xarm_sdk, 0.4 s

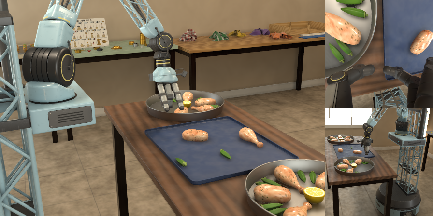R 532 117 81, -3 -21 -98, -16 -97 21, 20, tips 0 -23 158, 30 123 158, 0 21 160, -30 124 157. Base. Camera -92 -1344 604, 36 88 -31, 92 -39 -3
arm.set_servo_cartesian([532.2, 116.9, 81.1, 167.8, -0.4, -9.1])
arm.set_gripper_position(112)
arm.move_thumb(0.0, -22.8, 158.0)
arm.move_index(30.3, 123.2, 158.4)
arm.move_middle(0.0, 20.5, 159.8)
arm.move_ring(-30.3, 124.5, 157.2)
base.move(0.0, 0.0, 0.0)

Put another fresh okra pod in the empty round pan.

arm.set_servo_cartesian([505.9, 25.1, 80.8, 167.6, -0.1, -26.7])
arm.set_gripper_position(116)
arm.move_thumb(0.0, -22.9, 157.9)
arm.move_index(30.3, 125.3, 156.9)
arm.move_middle(0.0, 20.9, 160.2)
arm.move_ring(-30.3, 124.8, 157.0)
base.move(-0.2, 0.0, 0.0)
